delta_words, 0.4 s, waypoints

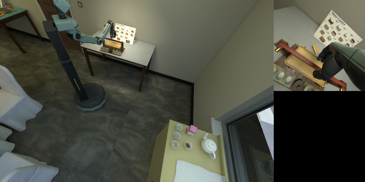R -318 1074 1918, -7 96 -26, 28 27 92, 45, tips 19 24 149, 27 86 150, 5 90 150, -16 88 145. Base. Camera 1303, 8 80 59, 99 -10 0

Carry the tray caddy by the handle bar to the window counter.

R left 1 down 8 tipaway 0 close 2t500502500i500501500m500498500r500500500 B500500500
